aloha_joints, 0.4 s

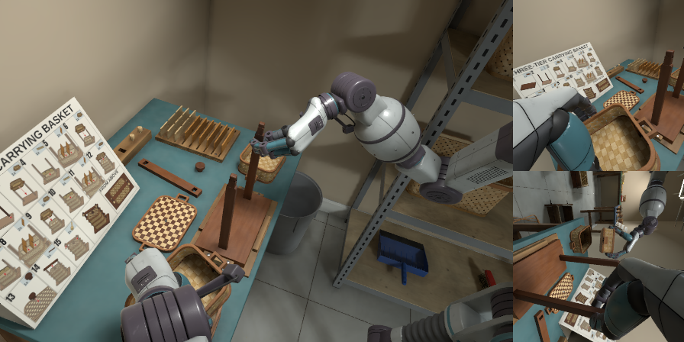R joints 13 27 4 132 57 -68 -87, 587 -216 237, 83 -1 -56, 1 100 0, 7, tips 22 43 153, 29 70 155, 6 71 155. L joints 75 63 -77 112 77 -42 27, 628 181 185, -15 -31 -94, -90 44 0, 119, tips 23 24 147, 30 -117 154, 6 -115 154. Torso joints 542. Base. Camera 487 456 795, 10 -71 -69, -95 -28 15
[1.307, 1.100, -1.338, 1.950, 1.343, -0.736, 0.474, 1.00, 0.023, 0.024, 0.147, 0.030, -0.117, 0.154, 0.006, -0.115, 0.154, 0.225, 0.474, 0.063, 2.305, 0.987, -1.184, -1.511, 0.06, 0.022, 0.043, 0.153, 0.029, 0.070, 0.155, 0.006, 0.071, 0.155, 0.542, 0.000, 0.000, 0.000]

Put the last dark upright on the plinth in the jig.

[1.308, 1.100, -1.337, 1.951, 1.344, -0.737, 0.475, 0.88, 0.021, 0.019, 0.149, 0.030, -0.115, 0.154, 0.006, -0.102, 0.153, 0.212, 0.464, 0.063, 2.295, 0.983, -1.172, -1.532, 0.00, 0.023, 0.059, 0.148, 0.029, 0.059, 0.151, 0.006, 0.065, 0.153, 0.542, 0.000, 0.000, 0.000]
